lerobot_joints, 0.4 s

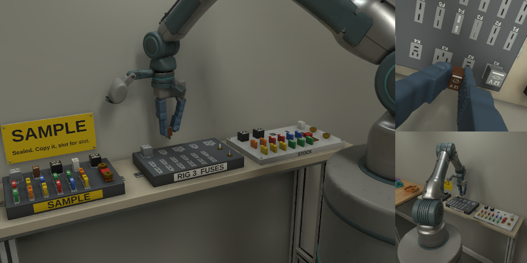R joints -12 51 79 0 49 23, 670 134 80, 0 -1 -100, 19 98 -1, 14. Torso joints 264. Base. Camera -322 745 489, 76 -56 -34, -59 -80 -2
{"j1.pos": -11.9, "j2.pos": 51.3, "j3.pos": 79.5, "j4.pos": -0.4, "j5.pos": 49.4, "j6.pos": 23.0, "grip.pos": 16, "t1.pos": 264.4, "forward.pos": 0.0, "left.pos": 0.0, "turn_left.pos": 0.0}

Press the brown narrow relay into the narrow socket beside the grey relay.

{"j1.pos": -13.6, "j2.pos": 55.2, "j3.pos": 77.5, "j4.pos": 0.0, "j5.pos": 47.2, "j6.pos": 24.3, "grip.pos": 0, "t1.pos": 264.4, "forward.pos": 0.0, "left.pos": -0.1, "turn_left.pos": 0.0}
